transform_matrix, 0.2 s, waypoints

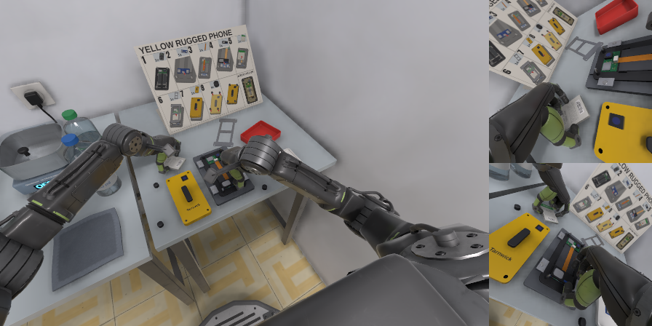R 455 -147 34, 2 0 -100, 99 10 2, 18, tips 17 24 106, 17 71 107, 6 43 74, -10 40 66, -21 39 60. L 613 6 4, 0 0 -100, -78 63 0, 30, tips 15 -16 110, 16 -78 111, 7 -45 63, -10 -43 56, -22 -42 51. Base. Head -23 49. Camera 94 -31 536, 60 -26 -76, -39 -92 0
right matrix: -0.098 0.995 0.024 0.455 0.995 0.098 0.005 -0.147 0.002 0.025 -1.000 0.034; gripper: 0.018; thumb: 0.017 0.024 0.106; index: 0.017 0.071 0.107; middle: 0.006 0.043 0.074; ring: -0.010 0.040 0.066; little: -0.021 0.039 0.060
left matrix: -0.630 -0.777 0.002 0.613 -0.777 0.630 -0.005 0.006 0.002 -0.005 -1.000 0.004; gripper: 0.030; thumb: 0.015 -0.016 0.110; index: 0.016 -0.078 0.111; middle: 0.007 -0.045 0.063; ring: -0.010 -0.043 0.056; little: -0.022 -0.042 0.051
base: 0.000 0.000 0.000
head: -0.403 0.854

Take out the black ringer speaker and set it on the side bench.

right matrix: -0.098 0.995 0.020 0.455 0.995 0.098 0.007 -0.148 0.005 0.020 -1.000 0.030; little: -0.021 0.039 0.059
left matrix: -0.630 -0.777 -0.001 0.612 -0.777 0.630 -0.002 0.006 0.002 -0.001 -1.000 0.002; gripper: 0.016; thumb: 0.016 -0.022 0.109; index: 0.016 -0.071 0.109
